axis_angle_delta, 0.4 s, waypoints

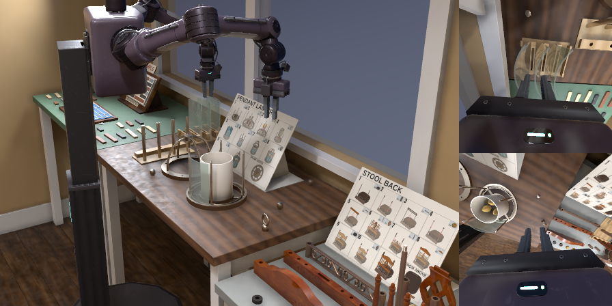R 500 -332 368, 0 0 -100, 68 -73 0, 18. L 505 478 207, 0 0 -100, -97 -24 0, 22. Base. Camera -182 -2046 990, 28 88 -38, 95 -30 0

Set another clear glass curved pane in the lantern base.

right position: 0.0 0.0 0.0; rotation: 1.00 0.05 -0.03 0.1
left position: 0.0 0.0 -4.1; rotation: -0.06 0.16 -0.98 0.8
base: 0.0 0.0 0.0
